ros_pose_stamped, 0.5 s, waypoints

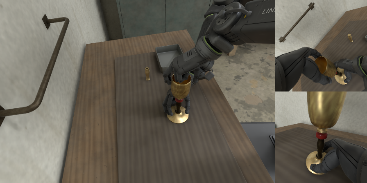R 550 48 769, -3 59 -81, 98 18 9, 48, tips 20 9 104, 20 66 105, 8 73 104, -8 35 51, -18 33 46. L 548 48 932, 0 0 -100, -100 4 0, 63, tips 13 -2 105, 20 -77 105, 5 -78 105, -8 -34 51, -19 -34 47. Camera 625 434 1316, 11 -66 -74, -99 -5 -10
right_pose: {position: {x: 0.5502, y: 0.0479, z: 0.7686}, orientation: {x: -0.597, y: -0.739, z: -0.231, w: 0.208}}
right_gripper: {position: 0.0477}
right_thumb: {thumb_x: 0.0197, thumb_y: 0.0095, thumb_z: 0.1045}
right_index: {index_x: 0.0199, index_y: 0.0661, index_z: 0.1054}
right_middle: {middle_x: 0.0083, middle_y: 0.0734, middle_z: 0.1043}
right_ring: {ring_x: -0.0083, ring_y: 0.0347, ring_z: 0.0514}
right_little: {little_x: -0.0181, little_y: 0.0335, little_z: 0.0464}
left_pose: {position: {x: 0.5481, y: 0.0481, z: 0.9320}, orientation: {x: -0.693, y: 0.721, z: 0.003, w: 0.000}}
left_gripper: {position: 0.0628}
left_thumb: {thumb_x: 0.0129, thumb_y: -0.0019, thumb_z: 0.1047}
left_index: {index_x: 0.0203, index_y: -0.0770, index_z: 0.1053}
left_middle: {middle_x: 0.0053, middle_y: -0.0775, middle_z: 0.1052}
left_ring: {ring_x: -0.0081, ring_y: -0.0345, ring_z: 0.0515}
left_little: {little_x: -0.0187, little_y: -0.0335, little_z: 0.0469}

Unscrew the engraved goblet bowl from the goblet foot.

right_pose: {position: {x: 0.5498, y: 0.0476, z: 0.7589}, orientation: {x: -0.600, y: -0.739, z: -0.224, w: 0.210}}
right_gripper: {position: 0.0331}
right_thumb: {thumb_x: 0.0127, thumb_y: 0.0125, thumb_z: 0.1045}
right_index: {index_x: 0.0199, index_y: 0.0679, index_z: 0.1054}
right_middle: {middle_x: 0.0053, middle_y: 0.0675, middle_z: 0.1053}
right_ring: {ring_x: -0.0083, ring_y: 0.0346, ring_z: 0.0508}
right_little: {little_x: -0.0182, little_y: 0.0342, little_z: 0.0459}
left_pose: {position: {x: 0.5494, y: 0.0483, z: 0.9315}, orientation: {x: -0.209, y: 0.978, z: 0.002, w: 0.000}}
left_gripper: {position: 0.0605}
left_thumb: {thumb_x: 0.0129, thumb_y: -0.0029, thumb_z: 0.1047}
left_index: {index_x: 0.0197, index_y: -0.0764, index_z: 0.1053}
left_middle: {middle_x: 0.0053, middle_y: -0.0769, middle_z: 0.1052}
left_ring: {ring_x: -0.0081, ring_y: -0.0333, ring_z: 0.0551}
left_little: {little_x: -0.0181, little_y: -0.0334, little_z: 0.0494}
